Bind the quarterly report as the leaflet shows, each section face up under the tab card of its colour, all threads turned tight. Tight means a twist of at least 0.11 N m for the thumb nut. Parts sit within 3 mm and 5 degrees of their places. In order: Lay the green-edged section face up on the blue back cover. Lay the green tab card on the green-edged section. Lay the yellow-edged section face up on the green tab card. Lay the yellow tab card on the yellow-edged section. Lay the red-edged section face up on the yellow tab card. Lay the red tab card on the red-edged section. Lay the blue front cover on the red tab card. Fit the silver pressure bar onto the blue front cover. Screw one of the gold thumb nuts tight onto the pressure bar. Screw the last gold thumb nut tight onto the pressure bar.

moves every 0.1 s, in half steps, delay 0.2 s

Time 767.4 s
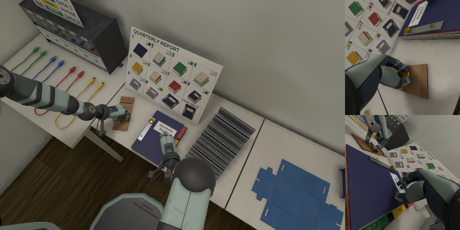C566 R487704309492590544485456588016t513526604i520555606m505555605r492533556e507607260 L436709339500600500419499441013t513475604i520449605m505447605r491466550e387598315

L510450491500498500500e484464497
L524456479500496500500r500499498
L539466465500492500500
L557478450500488500500
L569488439499486502500
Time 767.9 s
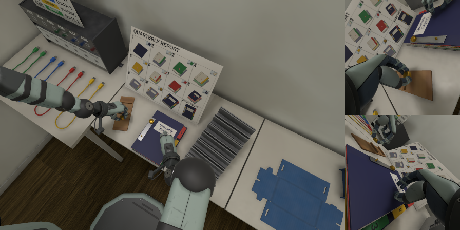C566 R487704309492590544485456588017t513526604i520555606m505555605r492533556e507607260 L439699337500600500420500440013t513475604i520449605m505448605r491465548e385589314

L573494434499486502500
L571496435500486500500
L550502452500490500500
L528508474500494500500
L511508491
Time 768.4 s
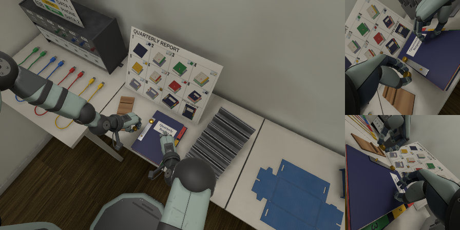C566 R487704309491590544485456588016t513526604i520555606m505555605r492533556e507607260 L457695321500600500428500430013t513475604i520449605m505448605r491464547e401587313

L503504497
hold
hold
hold
hold
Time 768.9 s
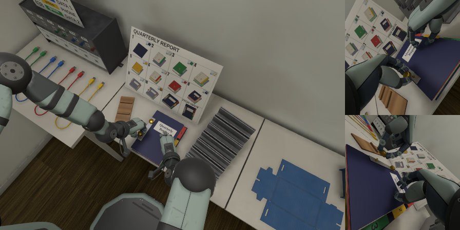C566 R487704309492590544485456588016t513526604i520555606m505555605r492533556e507607260 L461696317500600500430500429013t513475604i520449605m505448605r491464547e406589313

L500502500
L500506500
L500510500
L502510501
L502510501502500501500
L503512499
L501512498
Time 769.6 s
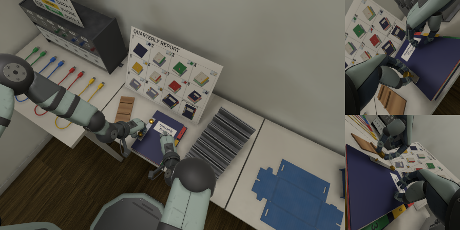C566 R487704309492590544485456588016t513526604i520555606m505555605r492533556e507607260 L461698318500600499430500429013t513475604i520449605m505448605r491464547e407590313

L500510500
Rt498474501 L502508501e499514502
L503508499
L500512500
L500500500
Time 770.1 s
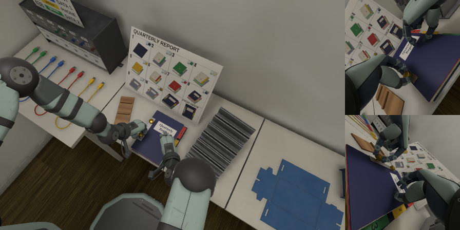C566 R487704309492590544485456588016t513526603i520555606m505555605r492533556e507607260 L461701318500600500430500429013t512475604i520450605m505448605r491464547e407593313

Lt500485495i499507498r500499500
hold
R500520494t498474502
L501498498
hold
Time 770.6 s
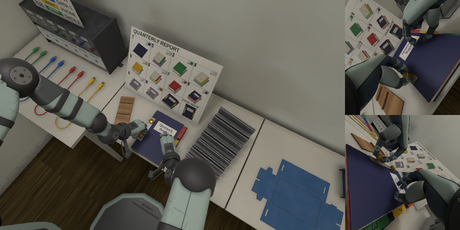C566 R487704309491590544485456588017t513526603i520555606m505555605r492533556e507607260 L461701318500600500430500429013t512474604i520450605m505448605r491464547e407593313

R500522494 L500500500
L500502500
L500506500
L500506500
L500506500
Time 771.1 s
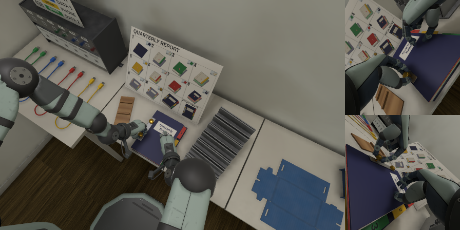C566 R487704309491590544485455588017t513526603i520555606m505555605r492533556e507607260 L461701318500600500430500429012t512474604i520451605m505447605r491463547e407593313

hold
L501506498
hold
Rt498475502 Lt503485495i499505498m500509496
hold
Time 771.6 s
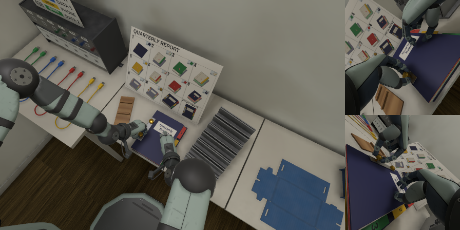C566 R487704309492590544485455588017t513526603i520555606m505555605r492533556e507607260 L461701318500600501430500428012t511475604i520451605m505447605r491463547e407594313

hold
hold
hold
L500504500
L501502498
L503502499
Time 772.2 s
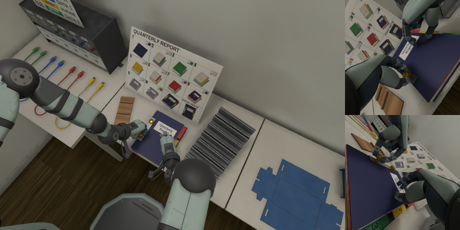C566 R487704309491590544485456588016t513526603i520555606m505555605r492533556e507607260 L461701318500600501430500428012t512475604i520451605m505448605r491463547e408594313

Rt498475503 L503500499
L499500496
hold
R501524496t498474500 L499498504
R501522496 L498498506
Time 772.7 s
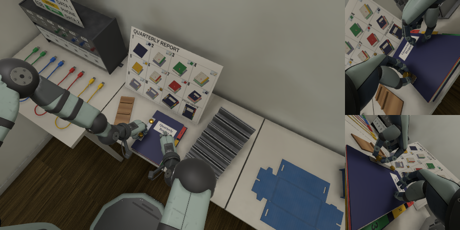C566 R487704309491590544485456588015t513527605i520555606m505555605r492533556e507607260 L461701317500600500430500429013t513475604i520451605m505448605r491463547e408593313

Rt498473500 L499500504
Rt498473500 L500504500
Rt498474500 L500506500
L500506500
L501506498
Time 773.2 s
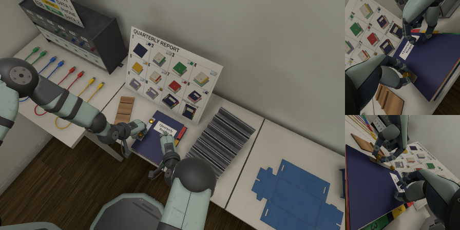C566 R487704309491590544485456588016t513526605i520555606m505555605r492533556e507607260 L460701318500600500430500429013t513475604i520451605m505448605r491463547e407593313

R500520494 L501504496
L503502499
R500522494 L502502501
hold
L500504500
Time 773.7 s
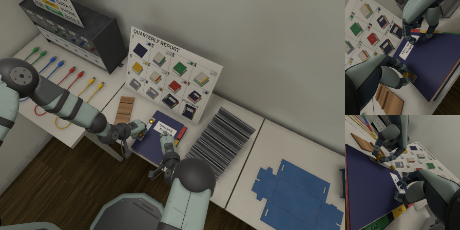C566 R487704309492590544485455588017t513525603i520555606m505555605r492533556e507607260 L460701318500600500430500428012t513475604i520451605m505448605r491463547e407593313

Rt497475502 L500506500
hold
L502504501
L506502500
hold
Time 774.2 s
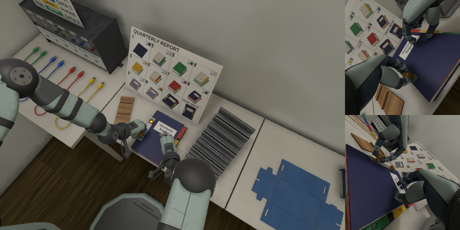C566 R487704309491590544485455588017t513526603i520555606m505555605r492533556e507607260 L460701318500600500430500429012t513475604i520451605m505448605r491463547e407594313

L505500497
L504500495
hold
L501498498
L499498497
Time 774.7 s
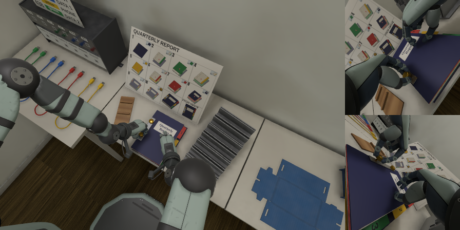C566 R487704309491590544485456588017t513526603i520555606m505555605r492533556e507607260 L461701318500600500430500428013t513475604i520451605m505448605r491463547e408593313

Rt498475503 L499500497
L500504500
L500506500
L502506501
L500506500
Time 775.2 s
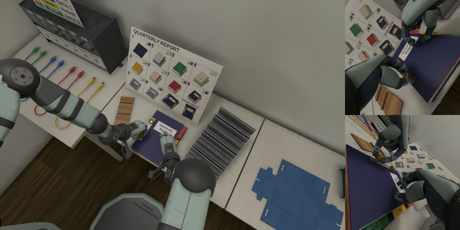C566 R487704309491590544485456588016t513526604i520555606m505555605r492533556e507607260 L461701317500600500430500429013t513475604i520451605m505448605r491463547e408594313

R502522494t498473501 L500506500
Rt498473500 L500506500
L500506500
L500508500
hold
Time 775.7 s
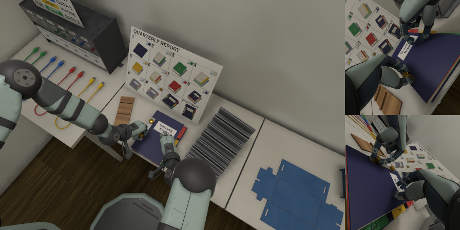C566 R487704309491590544485456588016t513527605i520555606m505555605r492533556e507607260 L461703317500600500430500429013t513475604i520451605m505448604r491463547e408595313

R500520494t498473500
L500506500502500501500t500484496m500507498
R500522494 L498506499
L498504499
L500500500500500500500
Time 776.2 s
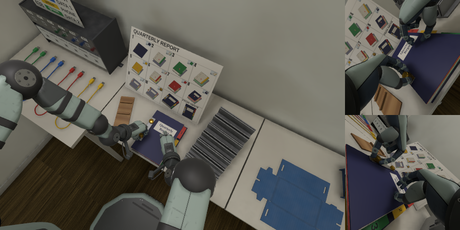C566 R487704309492589544485455588017t513525603i520555606m505555605r492533556e507607260 L461703317500600501430501429013t513476604i520451605m505449604r491463547e409595313

Rt497474502
Lt501483494m500507497
Rt497475502
hold
Rt498475502 L502502501t500485495
Lt500493498i499502499m500503499
R500522494 Lt500500501i500499500m500500501
Lt500501500m500499500
Li500499500m500499500
Lt500500499i500499500m500499499
Lt500501500i500498500m500498500
Lt500503500i500497500m500496500
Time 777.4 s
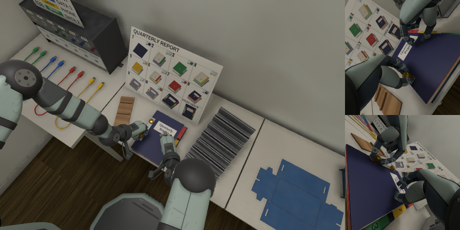C566 R487704309491590544485455588017t513526603i520555606m505555605r492533556e507607260 L461703317500600501430501429016t512477605i520450605m506447605r491463547e409595313

Li500497500m500497500
Rt498475503 Li500497500m500499500r500500501
Lt500499500i500497500r500501504
L510502508i500497500r500502505
L525504519497502501500m500499500r500502506
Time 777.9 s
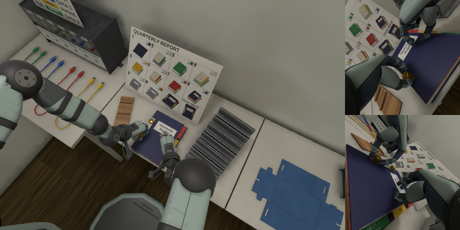C566 R487704309491590544485456588016t513526604i520555606m505555605r492533556e507607260 L461703317500600502430501429023t512480605i520446605m506443605r491464547e409595313

L512504527
R501522496 L480502533t501493499
Rt499473500 L461502521500500500500t500488498
L458502492t498487498
L477500463t499496499
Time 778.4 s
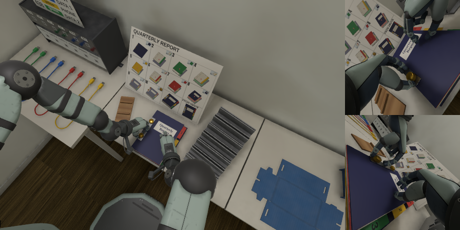C566 R487704309491590544485455588015t513527605i520555606m505555605r492533556e507607260 L460703322499600500429500429028t513484605i520443605m506443605r491466554e408595313

L507500449t500501500
L533502458t500502501i500502500
L549502474i500508500
L544502500i500506500m500504500
L522502535i500501500m500503500e502508501
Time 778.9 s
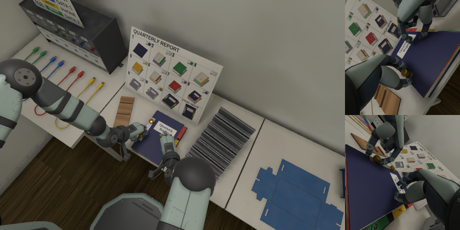C566 R487704309492590543485456588017t513525603i520555606m505555605r492533556e507607260 L461703315500600500429500429025t512478604i520441606m505439605r491466554e408594313

L493500546m500501500r500500501
L464500543
Rt497475502 L449502527
R501522492 L451502496t492496499
Rt496475502 L472502469t493495498
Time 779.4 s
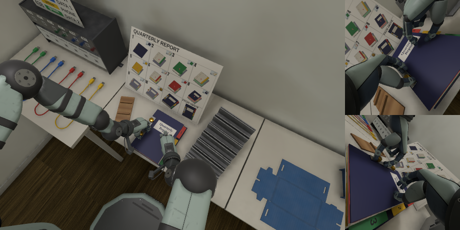C566 R487704309491589544485455588017t515526603i520555606m505555605r492533556e507607260 L461703321500600499429499430026t519482605i521442606m505443605r491466555e408595313

Rt496474502 L504502451t498499499i499502499
Rt496474502 L531504453t500501500i499508498
L548502470i499510498
Rt495475501 L542502502t501501501m501507499
R501522496t495475501 L523502537i500500501
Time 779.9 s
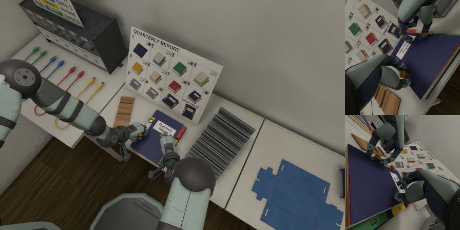C566 R487704309491590543485456588017t514525604i520555606m505555605r492533556e507607260 L461703315500600500429500429025t512478604i520442605m505439606r491466555e408595313

L495502547m500501500
Rt494475501 L466500539m500499500e461496510
L449500521
L444502496
Rt491473501 L463502473t495500500m498505499
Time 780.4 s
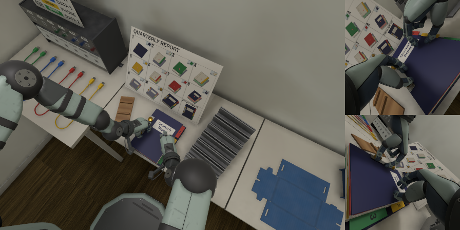C566 R487705309491589544485455588015t516527603i520555606m505555605r492533556e507608260 L462703321501600499429500430023t516478605i520443606m507441606r491466555e408595313

R503520492 L491504457t498500499m496511497
R504522493t490472501 L523502463m496514497
R504522493 L546500482t501500500m497509497
Rt491472501 L542502512m500502499
L524502540m501497501
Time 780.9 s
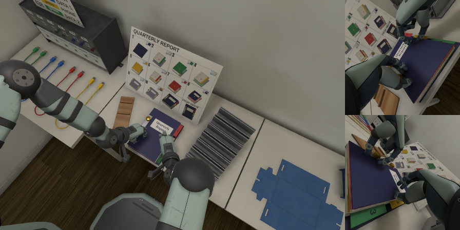C566 R486705309491589544485455588015t514527603i520555606m505555605r492533556e507608260 L461703314500600500429500430021t512478604i520443606m505445605r491466555e408595313

L495500545
Rt490471501 L466498537
L456500512
L456500487
Rt490470501 L468502470t496502500e482502504
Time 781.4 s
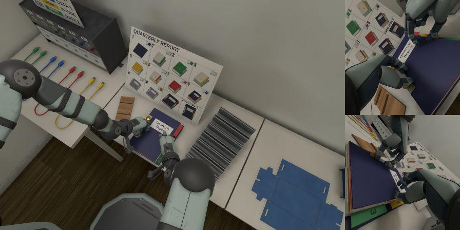C566 R486705309491589544485455588015t514527603i520555606m505555605r492533556e507608260 L461703322501600499429500430022t516477605i520443606m506442606r491466555e408595313

L493504458t497501500m497511497
Rt489470501 L522504465m497512497
Rt490470501 L546502484m498508498
L545500511m500501500
L525500538t501500500m500498501
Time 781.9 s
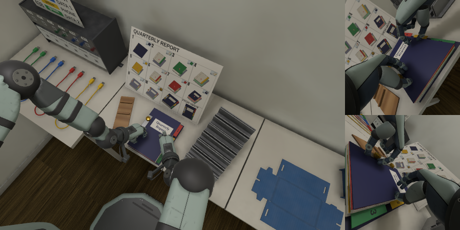C566 R486704309491589544485455588016t512526603i520555606m505555605r492533556e507608260 L460703314500600500429500429022t512479605i520443606m505445605r491466555e407595313

Rt492470500 L495500545
R506522496t492470500 L468500540
L457500515m500499500
L456500487t497500500
L466504469
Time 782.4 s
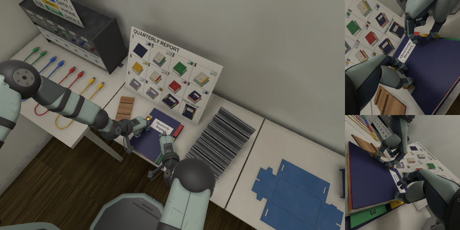C566 R486704309491590544485455588016t513526603i520555606m505555605r492533556e507608260 L461703322501600499429500430022t516478605i520443606m506442606r491466555e407595313

R504520493 L492504455t497501500m498511497e506512500
L520502465m497512497e523512495
Rt491470500 L546500484m498508497
L545500511m500501500
L528500537m500498501
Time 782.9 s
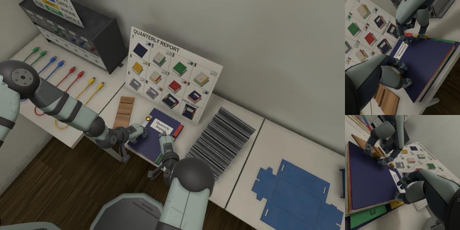C566 R486704309491590544485455588017t512526603i520555606m505555605r492533556e507608260 L460703314500600500429500429022t512479605i520443606m505444605r491466555e407596313

Rt493471501 L495500545m501497501
R504522493 L466500537
L455500514
L456500487t498500500
L473502468t494500500
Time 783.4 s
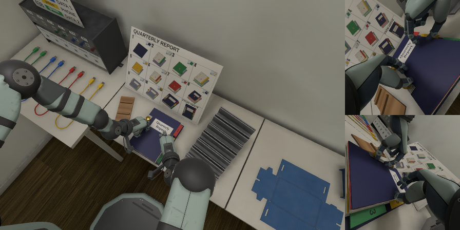C566 R486704309491589544485455588016t513526603i520555606m505555605r492533556e507608260 L461703322500600499429500430022t517478605i520443606m505443605r491466555e407595313

L508502452
L534502457
L548502476m500506499
R506522494t494471501 L542500512m500502500e518510496
L523500539
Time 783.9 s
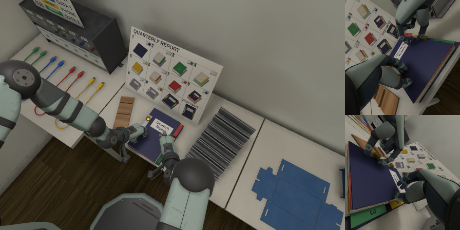C566 R486704309491589544485455588016t512526603i520555606m505555605r492533556e507608260 L461703314500600500429500429023t512478605i520443606m506442605r491466555e407595313

L495500547
L468500538
L455500514
Rt493471500 L454500486t498501500
L469502468t495502500
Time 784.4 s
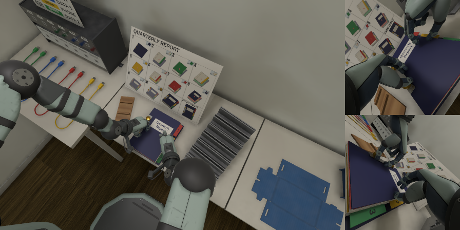C566 R486704309491589544485455588016t513526604i520555606m505555605r492533556e507607260 L461703322500600499429500430021t516477605i520443606m506442606r491466555e407596313

Rt491470500 L494504456m497510497
L517504470t499501500m497511497
L532502500m498507498
L524500517m500501500
Rt493472501 L505500516m500498501
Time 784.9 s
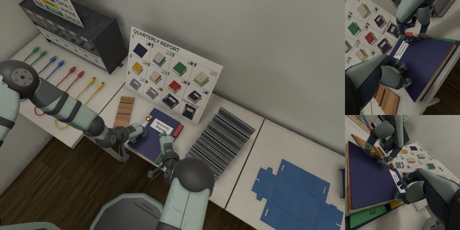C566 R486704309491589544485455588017t512526603i520555606m505555605r492533556e507608260 L459703315500600500429500429022t512479605i520443606m505444605r491466555e406595313

L494500511
hold
Rt493472501
Rt493473501
hold
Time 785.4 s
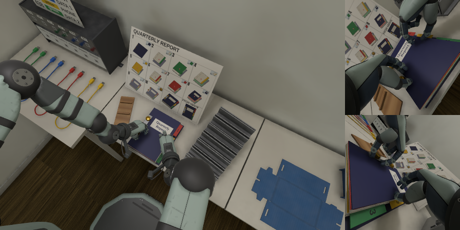C566 R486704309491589544485455588016t513526603i520555606m505555605r492533556e507608260 L460703318500600500429500429023t512479605i520443606m505443605r491466555e407595313

hold
L503498499t500499500
L502492501t501500500i500499500m500499500
L500486500
L497482503t500501500
L491482508500502500500
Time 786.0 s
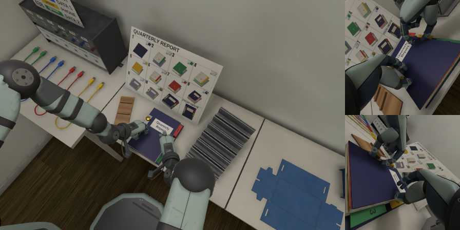C566 R486704309491590544485455588016t513526603i520555606m505555605r492533556e507608260 L461703318500600500429500429022t512478605i520443606m505443606r491466555e407595313

L485490512500504500500
L482500515
Rt493472501 L488510511500502500500
L496516505e490518503
L499516502
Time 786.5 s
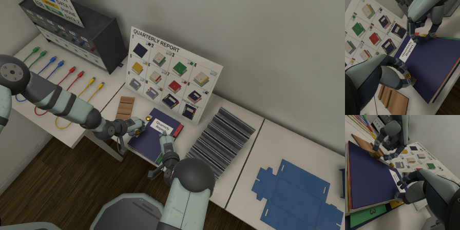C566 R486704309491589544485455588016t513526603i520555606m505555605r492533556e507608260 L457700321500600500428500431024t513479605i520442606m505442606r491466555e403591314

Rt494473502 L503512499
L503506499
hold
hold
hold
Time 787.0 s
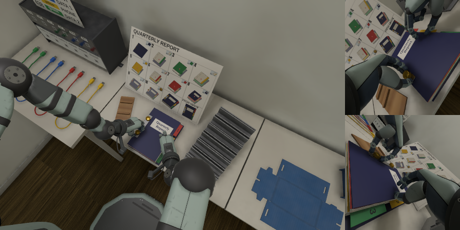C566 R486704309491590544485455588015t513527603i520555606m505555605r492533556e507608260 L456703321500600500427500431024t513479605i520442606m505442606r491466555e402595314

Rt494472501
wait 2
L519500506t500499500i500501500
Rt494471501 L531502515
L507500522
L474500527t502491499
L459500509t500488499
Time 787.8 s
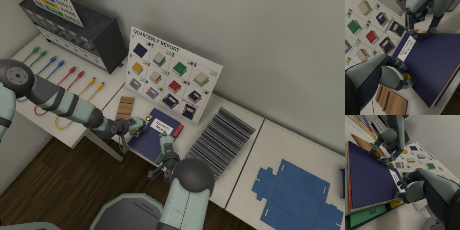C566 R486704309491589544485455588016t513527604i520555606m505555605r492533556e507608260 L459703323500600500427499431031t511486605i520443606m505443605r491466555e404595314

Rt494471500 L463500477501500498500t500491499
L489500456t500498500
L516500453t500501500
L541502461t500502500i501505499
L550502483i501509498
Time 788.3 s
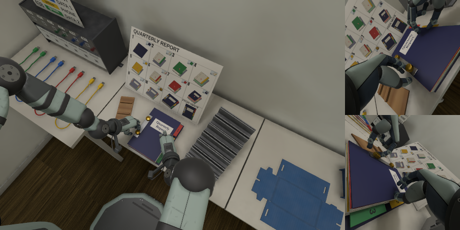C566 R486705309491590544485456588016t513526603i520555606m505555605r492533556e507608260 L452703322501600501428501431023t513476605i519439606m505443605r491466555e399594315

Rt495474502 L538502513t500501500m501504499
L514500541i500501500
Rt495475502 L483500545i500499500
L459500539e464498507
L452502516t492495499e458498507
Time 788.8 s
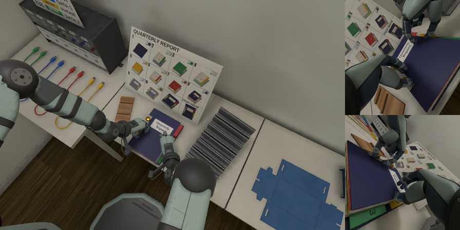C566 R486704309491589544485455588017t513526603i520555606m505555605r492533556e507608260 L461703321501600500427500431024t515481605i520444605m505443605r491466555e405595314

Rt495474502 L463500483t491493498
R503522492 L489500458t497497499
L519500451t500499500
L541502459t501501501
R504520495 L549502481i499511499
